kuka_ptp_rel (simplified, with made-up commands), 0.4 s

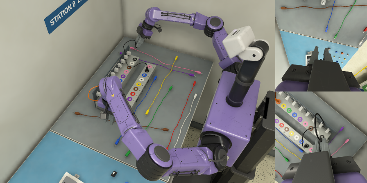R joints 121 52 58 69 -33 -80 -17, 650 -349 184, 33 30 -89, 75 -65 6, 11. L joints 137 42 57 95 -28 -111 -11, 519 239 232, 7 11 -99, -100 -2 -7, 21. Torso joints 701. Base. Camera 149 740 1149, 27 -59 -76, -91 -42 0

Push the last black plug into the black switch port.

R: PTP_REL {A1 -4.51, A2 2.79, A3 0.16, A4 2.50, A5 -0.75, A6 10.00, A7 -3.80}
R: GRIP(0.0)
L: PTP_REL {A1 0.02, A2 0.11, A3 -0.01, A4 0.02, A5 -0.01, A6 -0.02, A7 -0.06}
